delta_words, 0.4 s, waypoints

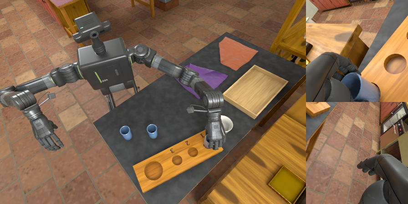R -539 714 338, 0 100 0, 50 0 -86, 96, tips 15 -12 123, 21 106 124, 4 106 125, -13 107 122, -28 104 102. L 192 810 325, 0 100 -1, -10 1 100, 45, tips 15 -15 124, 21 -74 125, 4 -76 125, -13 -69 122, -27 -71 109. Base. Camera 892, -9 81 58, 99 10 0

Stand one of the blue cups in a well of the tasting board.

R right 0 L left 2 down 8 close 15t500481497i499509499m501507499r500502499l500500500
